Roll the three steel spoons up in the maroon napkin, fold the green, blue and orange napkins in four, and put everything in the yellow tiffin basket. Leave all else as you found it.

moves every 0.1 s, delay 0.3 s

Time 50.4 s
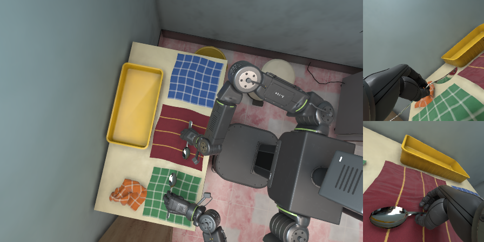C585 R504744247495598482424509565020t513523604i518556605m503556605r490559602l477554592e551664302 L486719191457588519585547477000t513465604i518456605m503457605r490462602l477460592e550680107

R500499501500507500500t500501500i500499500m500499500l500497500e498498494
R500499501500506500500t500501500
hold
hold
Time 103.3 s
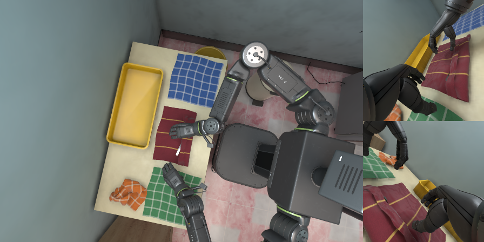C585 R495733252467594492406466490044t512511605i518567605m503568605r489568602l477569592e563677324 L490728214491599511564514424057t512496604i518426606m504427605r490426602l477426592e534667123

R513511492502508505500e484493478
R509514495e487494480
R504515497e491498486
R502512499e494498490
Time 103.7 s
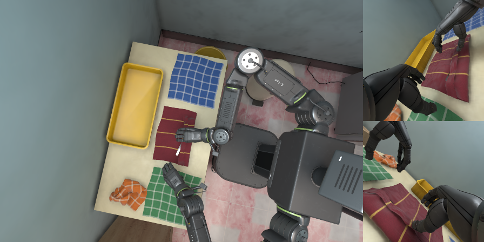C585 R501733249461592498408461500044t512511605i518567605m503568605r489568602l477569592e558678319 L490729214491599511564514424057t512496604i518426606m504427605r490426602l477426592e534667123

R501510500
hold
hold
hold
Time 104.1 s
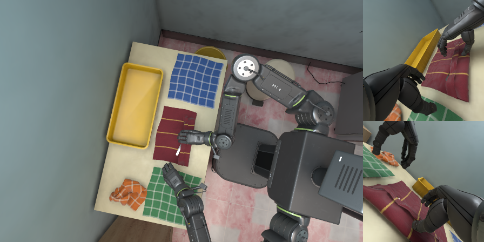C585 R503738247457590502410457504044t512511605i518567605m503568605r489568602l477569592e555676314 L490729214491599511564514424057t512496604i518426606m504427605r490426602l477426592e534667124

hold
R500499500e499497497
R498499500e498492495
R497499501e498490494
R496499501e498490494
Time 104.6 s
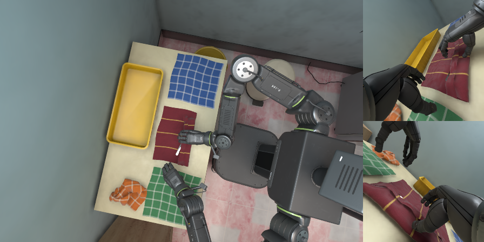C585 R503739247458591502410458504044t512511605i518567605m503568605r489568602l477569592e554676313 L490728214491599511564514424057t512496604i518426606m504427605r490426602l477426592e534666124

R495500502e499493497
R495499502
R495499501
R495499501
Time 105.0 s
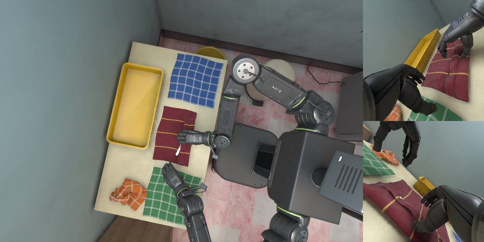C585 R502739248458591502410458504044t512511605i518567605m503568605r489568602l477569592e554673312 L490729214491599511564514424057t512496604i518426606m504427605r490426602l477426592e534667123

R494499501
R495499501
R495500501
R496500501
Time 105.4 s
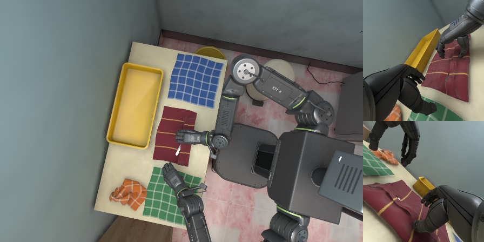C585 R500739248458591502410458504044t512511605i518567605m503568605r489568602l477569592e554672311 L490728214491599511564514424057t512496604i518426606m504427605r490426602l477426592e534667123

R497500501
R498500501
hold
hold
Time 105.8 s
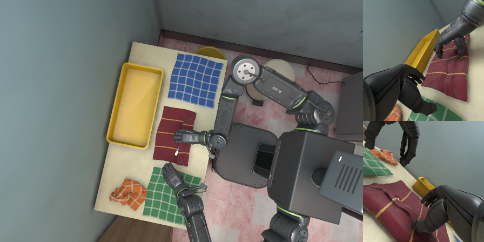C585 R498739248458591502410458504044t512511605i518567605m503568605r489568602l477569592e554672311 L490728214491599511564514424057t512496604i518426606m504427605r490426602l477426592e534667123

hold
R500499501
R499498501
R498497501
R498496501
